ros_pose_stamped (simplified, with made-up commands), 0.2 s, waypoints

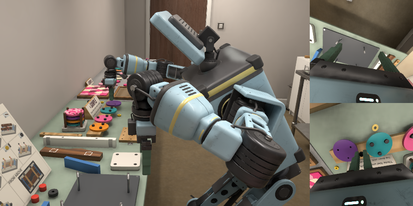R 533 -537 88, -1 0 -100, 14 99 0, 12. L 401 384 202, 0 0 -100, 0 100 0, 110. Base. Camera 448 1102 604, -10 -94 -32, -100 10 2
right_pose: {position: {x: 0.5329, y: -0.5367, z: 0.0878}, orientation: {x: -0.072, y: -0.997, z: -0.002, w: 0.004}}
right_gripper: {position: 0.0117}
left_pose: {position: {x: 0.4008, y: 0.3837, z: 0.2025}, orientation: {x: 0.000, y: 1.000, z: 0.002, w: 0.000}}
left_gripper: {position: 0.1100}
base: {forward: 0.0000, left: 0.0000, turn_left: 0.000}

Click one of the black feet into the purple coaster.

right_pose: {position: {x: 0.5465, y: -0.5789, z: 0.0847}, orientation: {x: -0.072, y: -0.997, z: 0.003, w: 0.005}}
right_gripper: {position: 0.0000}
left_pose: {position: {x: 0.4007, y: 0.3838, z: 0.2023}, orientation: {x: 0.000, y: 1.000, z: 0.002, w: 0.000}}
base: {forward: -0.0002, left: -0.0001, turn_left: 0.000}
